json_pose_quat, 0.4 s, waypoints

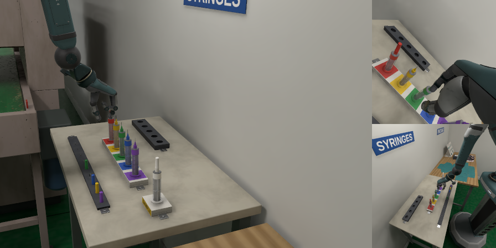R 478 -57 175, -1 2 -100, 98 -19 -1, 13, tips 15 27 125, 15 67 125, 6 44 74. Base. Camera -145 -1120 597, 64 69 -34, 74 -67 3
{"arm": {"position": [0.478, -0.057, 0.175], "rotation": [0.008, -0.772, -0.636, -0.003], "gripper": 0.013, "thumb": [0.015, 0.027, 0.125], "index": [0.015, 0.067, 0.125], "middle": [0.006, 0.044, 0.074]}, "base": [0.000, 0.000, 0.000]}

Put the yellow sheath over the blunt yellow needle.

{"arm": {"position": [0.383, -0.179, 0.143], "rotation": [0.002, -0.872, -0.489, 0.000], "index": [0.015, 0.066, 0.126]}}
